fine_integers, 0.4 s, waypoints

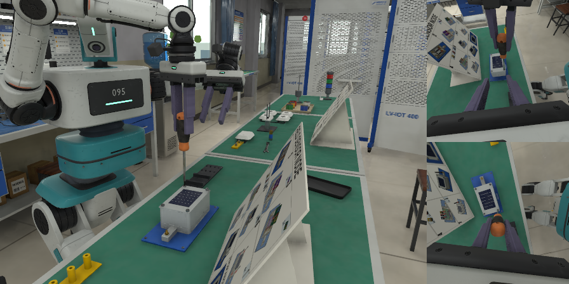R 438 -26 229, 1 0 -100, -98 17 0, 32. L 430 107 229, 20 -68 -71, -96 -29 0, 46. Base. Camera 959 -608 427, -57 77 -29, 81 59 1
43817,-2628,22913,-20149,24042,-35,3248,42988,10749,22913,20406,-15232,8450,4635,0,0,0

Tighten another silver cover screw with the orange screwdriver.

43919,-2619,23913,-21148,23174,-37,39,43022,10761,22882,20407,-15228,8445,4635,1,0,-1
